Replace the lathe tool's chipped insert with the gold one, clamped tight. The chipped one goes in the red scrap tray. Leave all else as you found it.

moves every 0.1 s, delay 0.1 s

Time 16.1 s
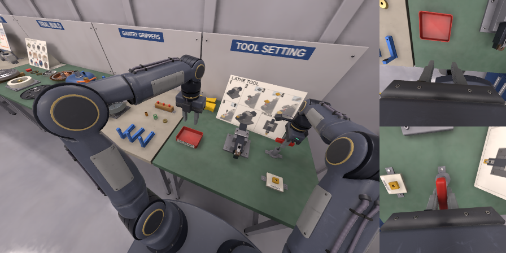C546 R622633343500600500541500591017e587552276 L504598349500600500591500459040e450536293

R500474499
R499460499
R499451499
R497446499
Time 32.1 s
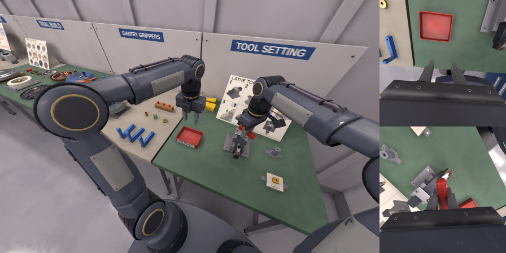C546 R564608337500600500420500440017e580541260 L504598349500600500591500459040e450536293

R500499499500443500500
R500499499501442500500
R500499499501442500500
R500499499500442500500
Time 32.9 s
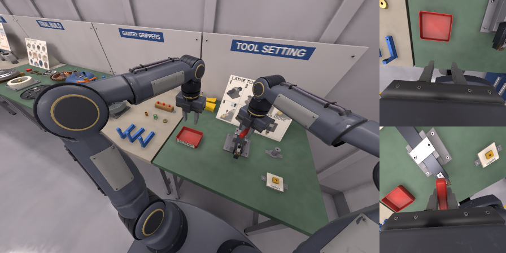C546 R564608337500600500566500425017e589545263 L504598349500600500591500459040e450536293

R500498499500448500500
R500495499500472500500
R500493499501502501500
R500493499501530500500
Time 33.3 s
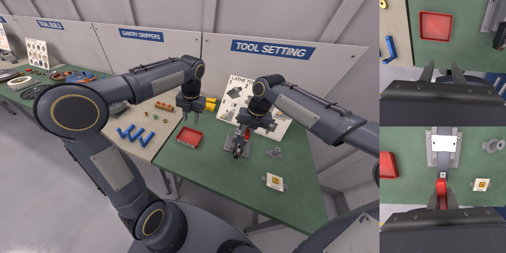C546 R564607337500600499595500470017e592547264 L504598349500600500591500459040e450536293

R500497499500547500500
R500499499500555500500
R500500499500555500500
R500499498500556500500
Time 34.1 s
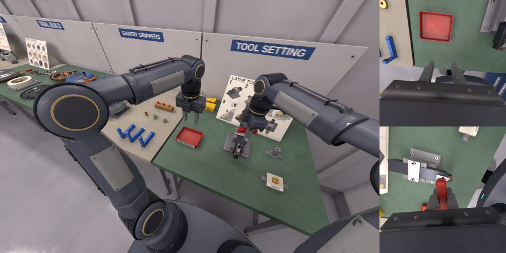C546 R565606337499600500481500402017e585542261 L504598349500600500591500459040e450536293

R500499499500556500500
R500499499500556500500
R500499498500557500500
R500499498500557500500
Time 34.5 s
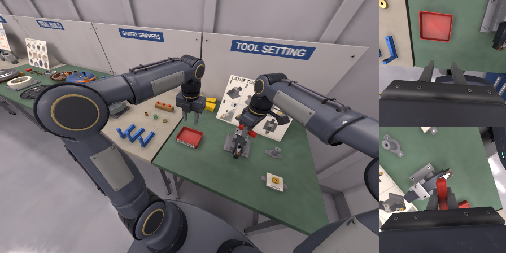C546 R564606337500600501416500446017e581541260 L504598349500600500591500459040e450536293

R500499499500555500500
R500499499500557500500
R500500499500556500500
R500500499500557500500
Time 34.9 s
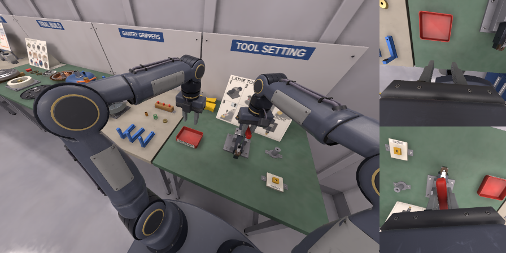C546 R565606337500600500403500523017e577539259 L504598349500600500591500459040e450536293

R500499499500556500500
R500499499500556500500
R500499498500555500500
R500499499500557500500
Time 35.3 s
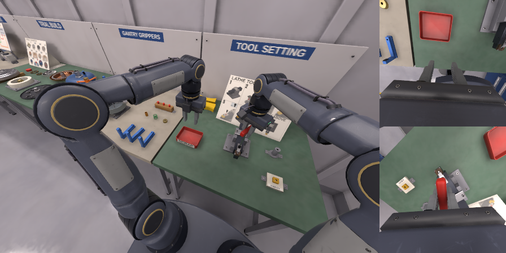C546 R565606337500600500449500586017e572538259 L504598349500600500591500459040e450536293

R500499499500557500500
R500499499500556499500
R500499498500556499500
R500499499501556500500
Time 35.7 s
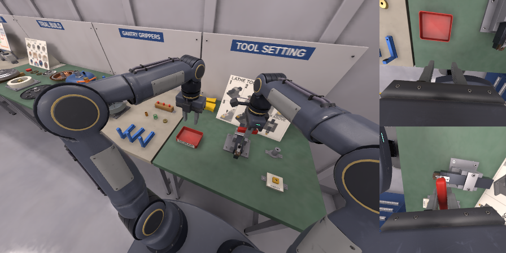C546 R565606337501600499527501596017e567538259 L504598349500600500591500459040e450536293

R500500499501553500500
R500501499500534500500
R500503498500513500500
R500503499
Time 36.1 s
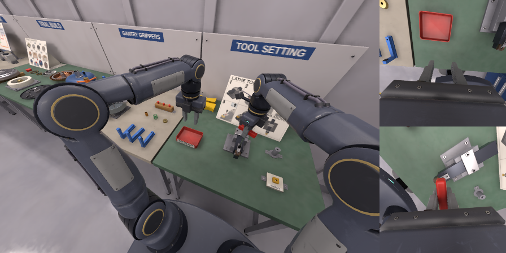C546 R565606337500600499577500564017e563537259 L504598349500600500591500459040e450536293

R500503498
R500502499
hold
hold
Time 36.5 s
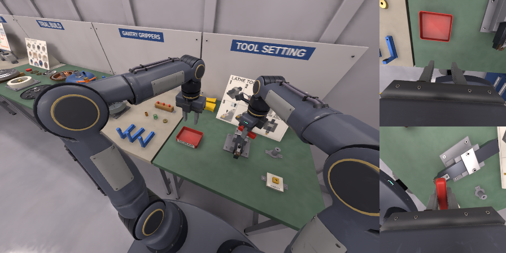C546 R565608337500600500577500564017e563537259 L504598349500600500591500459040e450536293

hold
R500499499500477500500
R500499499500454500500
R500499499500444500500
R500499499500444501500
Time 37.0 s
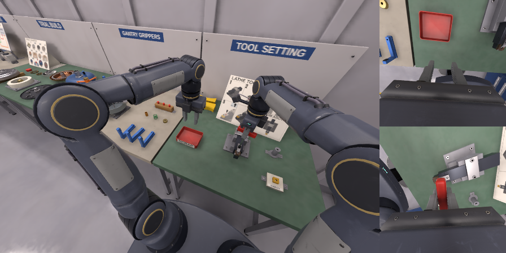C546 R565608337501600499553500585017e565537260 L504598349500600500591500459040e450536293

R500499499500442501500
R500499499500443501500
R500499499501443501500
R500499499501443500500
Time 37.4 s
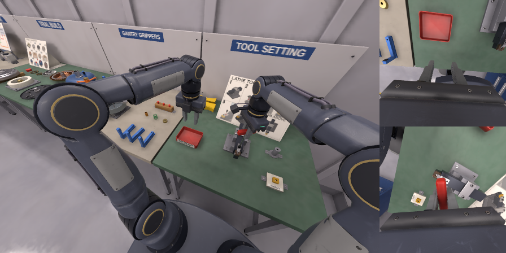C546 R565608337501600500475501597017e570538260 L504598349500600500591500459040e450536293

R500499499500442500500
R500499499500442500500
R500499499500442501500
R500499499501443500500
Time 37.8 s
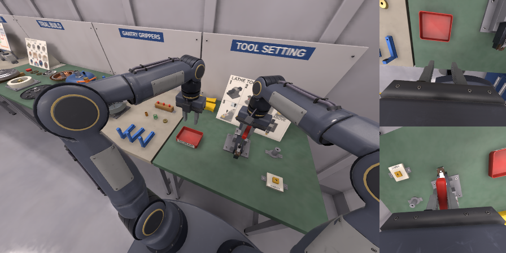C546 R565607337500600500412500547017e575539260 L504598349500600500591500459040e450536293

R500499499500442500500
R500499499500443500500
R500499499500442500500
R500499499501443500500
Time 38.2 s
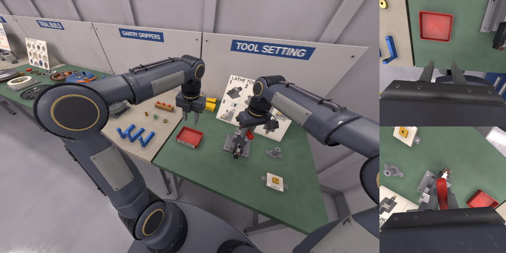C546 R565607337500600500403500477017e580540260 L504598349500600500591500459040e450536293

R500499499501442500500
R500499499500443500500
R500499499500442500500
R500499499500443500500
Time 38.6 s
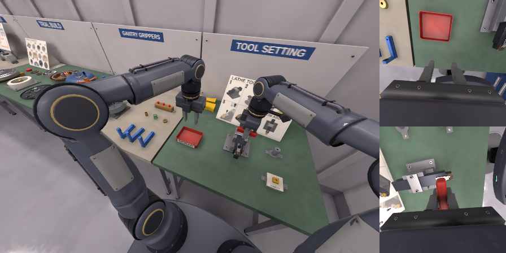C546 R564607337500600500460500408017e584542261 L504598349500600500591500459040e450536293

R500499499501443500500
R500499499501442500500
R500499499500443500500
R500499499500443500500
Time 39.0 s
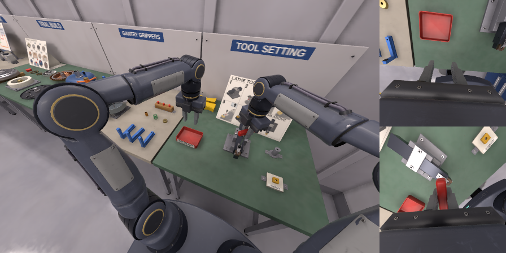C546 R564607337499600500540500408017e588544262 L504598349500600500591500459040e450536293

R500499499500443500500
R500498499501447500500
R500495499501473500500
R500493499500502500500
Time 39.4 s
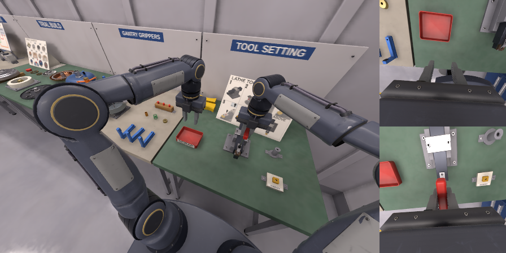C546 R564607337500600499594500465017e592547264 L504598349500600500591500459040e450536293

R500493499500530500500
R500497499500547500500
R499499499500554500500
R499499499500556500500
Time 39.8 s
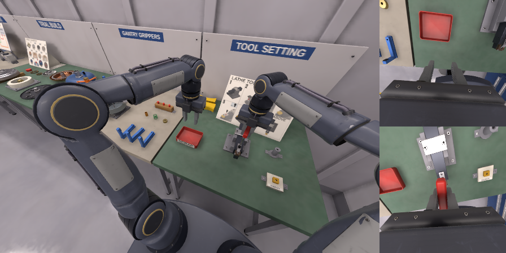C546 R565605337499600500579500439017e590546263 L504598349500600500591500459040e450536293

R500499499500556500500
R500499499500557500500
R500500499500555500500
R500500499500555499500
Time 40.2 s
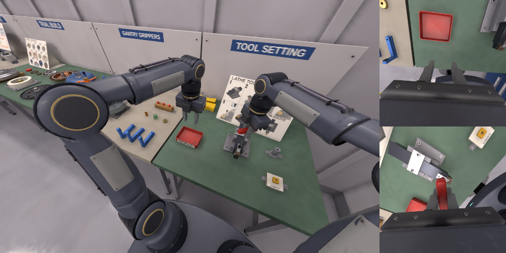C546 R564605337499600500509500400017e586543262 L504598349500600500591500459040e450536293

R500499499500557499500
R500499498500556500500
R500499498500556500500
R500499499500556500500
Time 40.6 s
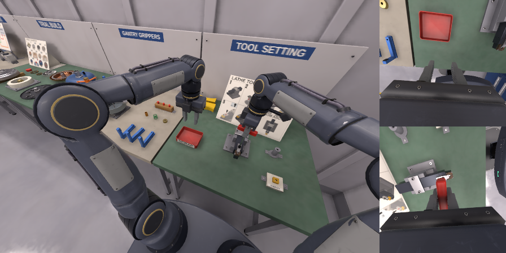C546 R564605337500600500436500423017e582541260 L504598349500600500591500459040e450536293

R500499499500557500500
R500499499500555500500
R500499499500556500500
R500499499500555500500
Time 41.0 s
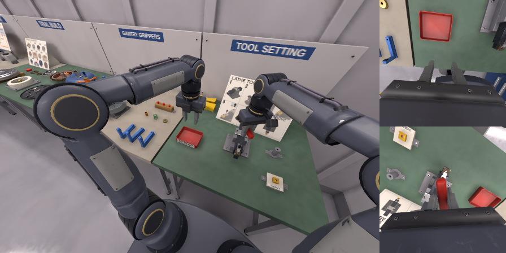C546 R565605337500600500400500494017e578540260 L504598349500600500591500459040e450536293

R500499499500557500500
R500499499500556500500
R500499499500556499500
R500499498500557499500
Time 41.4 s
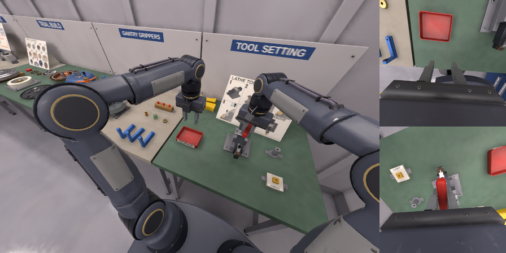C546 R564605337500600500419500559017e574539260 L504598349500600500591500459040e450536293

R500499498501557500500
R500500499501556500500
R500499499500555500500
R500499499500557500500
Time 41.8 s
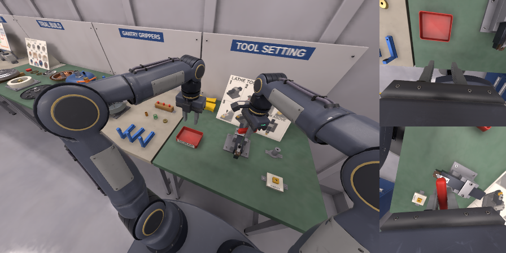C546 R565605337500600500497500600017e569538259 L504598349500600500591500459040e450536293

R500499499500557500500
R500500499500552500500
R500501499500534500500
R500502498
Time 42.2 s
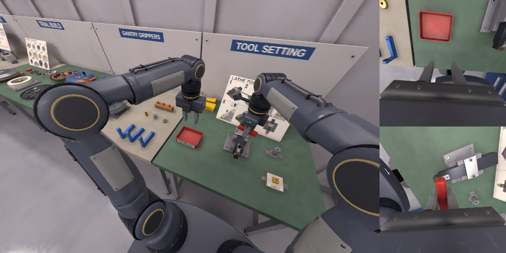C546 R565606337500600499570501572017e564537259 L504598349500600500591500459040e450536293

R500503498
R500503499
R500502499500500500500
hold
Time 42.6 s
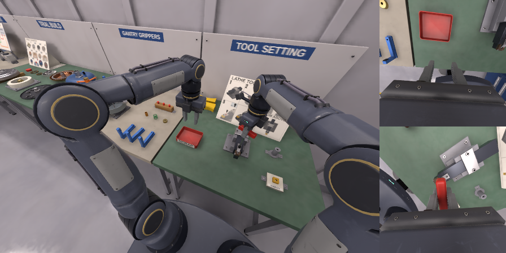C546 R565607337500600499577500564017e563537260 L504598349500600500591500459040e450536293

hold
hold
R500499499500477500500
R500499499500454500500
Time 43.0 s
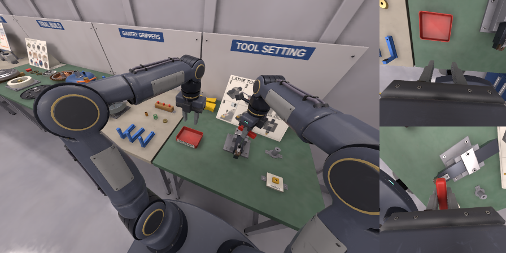C546 R565607337500600499576500565017e563537260 L504598349500600500591500459040e450536293

R500499499500443501500
R500499499501443501500
R500499499501443501500
R500499499501441501500
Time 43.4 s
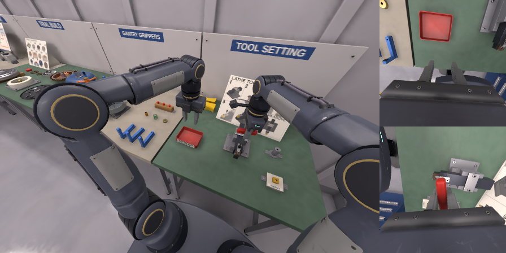C546 R565607337501600500506500600017e568538259 L504598349500600500591500459040e450536293

R500499499500443500500
R500499499500443500500
R500499499500442500500
R500499499500443501500
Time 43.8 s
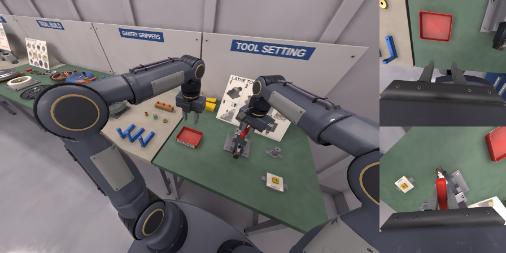C546 R565607337501600500438500578017e573538259 L504598349500600500591500459040e450536293

R500499499500442500500
R500499499500443500500
R500499499500443500500
R500499499500443500500
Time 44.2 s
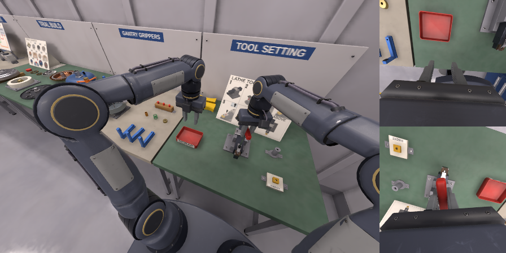C546 R565607337500600500400500499017e578540260 L504598349500600500591500459040e450536293

R500499499500442500500
R500499499500442500500
R500499499500443500500
R500499499501442500500
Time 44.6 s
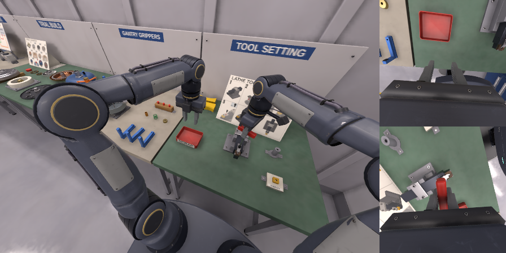C546 R564607337500600500426500433017e582541261 L504598349500600500591500459040e450536293

R500499499501442500500
R500499499500443500500
R500499499500442500500
R500499499500442500500
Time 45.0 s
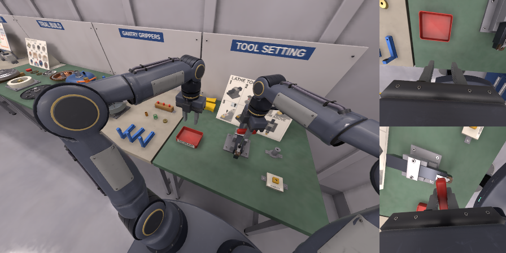C546 R564607337500600500499500400017e586543262 L504598349500600500591500459040e450536293

R500499499500443500500
R500499499500442500500
R500499499501443501500
R500499499501447501500
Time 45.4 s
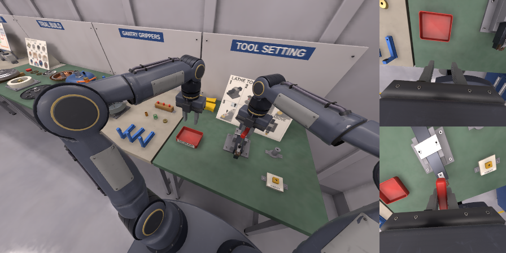C546 R564607337500600499580500440017e590546263 L504598349500600500591500459040e450536293

R500496499500473500500
R500493499500503500500
R500493499501530500500
R500497499501547500500
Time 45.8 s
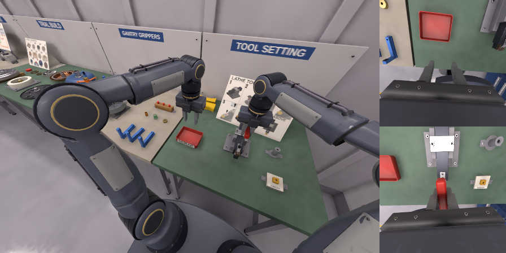C546 R564605337500600499592500461017e592547264 L504598349500600500591500459040e450536293

R499499499500554500500
R499499499500555500500
R500499499500556500500
R500499499500555500500
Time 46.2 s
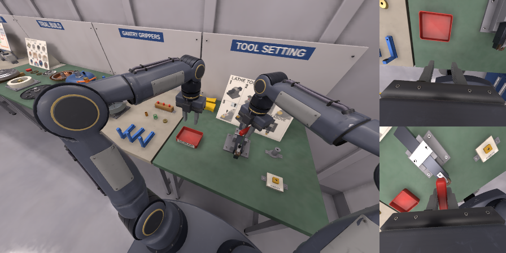C546 R564605337499600500539501408017e588544262 L504598349500600500591500459040e450536293

R500499499500555500500
R500499499500556500500
R500499498500556500500
R500499499500555500500
